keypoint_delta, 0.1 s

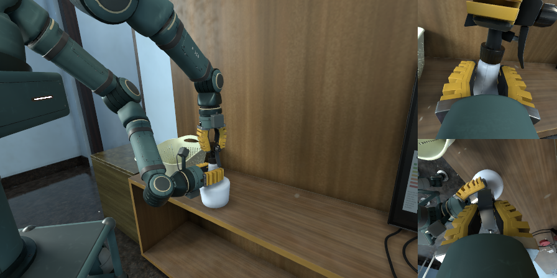R -1 216 650, 0 100 -2, 92 0 40, 19. L -2 299 648, 75 5 65, 66 0 -76, 36. Camera 411, -2 28 96, 100 6 0

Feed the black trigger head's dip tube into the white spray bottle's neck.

R500500500511500505488500495 L500500500478500525521500475
